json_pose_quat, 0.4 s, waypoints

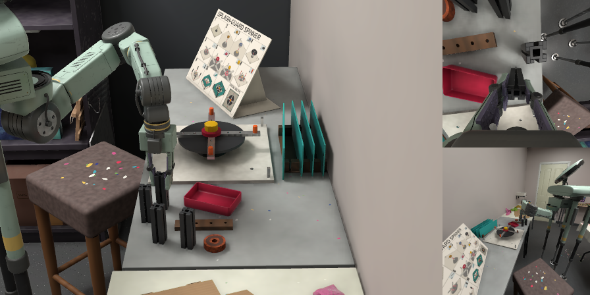R 479 -213 75, 0 1 -100, -78 62 0, 27. Base. Camera -73 -1501 908, 44 77 -47, 86 -50 -2
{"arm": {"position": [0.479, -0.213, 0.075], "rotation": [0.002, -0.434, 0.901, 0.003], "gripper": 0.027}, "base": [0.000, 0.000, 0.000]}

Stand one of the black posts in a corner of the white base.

{"arm": {"position": [0.491, -0.183, 0.130], "rotation": [0.002, -0.436, 0.900, 0.002], "gripper": 0.000}}
